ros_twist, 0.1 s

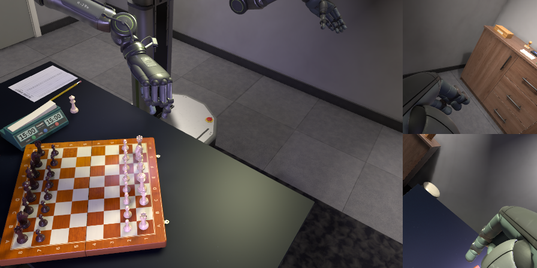R 451 -641 942, 26 -23 -94, 95 -13 29, 18, tips 18 30 148, 18 81 149, 7 52 88, -12 48 79, -26 46 71. L 648 320 944, 68 -46 -57, -45 -88 18, 114, tips 18 13 147, 25 -124 148, 5 -124 149, -15 -125 145, -33 -123 122. Camera 963 -1270 1580, -37 65 -66, 82 56 9

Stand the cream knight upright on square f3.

right_twist: {linear: {x: -0.063, y: -0.101, z: -0.052}, angular: {x: -0.44, y: 0.32, z: 0.35}}
right_gripper: {position: 0.019}
right_thumb: {thumb_x: 0.000, thumb_y: 0.000, thumb_z: 0.000}
right_index: {index_x: 0.000, index_y: 0.000, index_z: 0.000}
right_middle: {middle_x: 0.000, middle_y: 0.000, middle_z: 0.000}
right_ring: {ring_x: 0.000, ring_y: 0.000, ring_z: 0.000}
right_little: {little_x: 0.000, little_y: 0.000, little_z: 0.000}
left_twist: {linear: {x: 0.000, y: 0.000, z: 0.000}, angular: {x: 0.00, y: 0.00, z: 0.00}}
left_gripper: {position: 0.114}
left_thumb: {thumb_x: 0.000, thumb_y: 0.000, thumb_z: 0.000}
left_index: {index_x: 0.000, index_y: 0.000, index_z: 0.000}
left_middle: {middle_x: 0.000, middle_y: 0.000, middle_z: 0.000}
left_ring: {ring_x: 0.000, ring_y: 0.000, ring_z: 0.000}
left_little: {little_x: 0.000, little_y: 0.000, little_z: 0.000}
